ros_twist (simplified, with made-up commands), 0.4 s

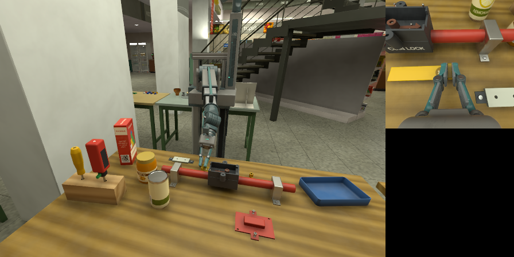R 805 118 34, 80 -2 -60, 0 -100 4, 9. Base. Camera 1471 239 485, -89 -23 -39, -24 97 0

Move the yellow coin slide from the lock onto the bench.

twist: {linear: {x: 0.000, y: 0.000, z: 0.000}, angular: {x: 0.00, y: 0.00, z: 0.00}}
gripper: {position: 0.027}
cmd_vel: {linear: {x: 0.000, y: 0.000}, angular: {z: 0.000}}
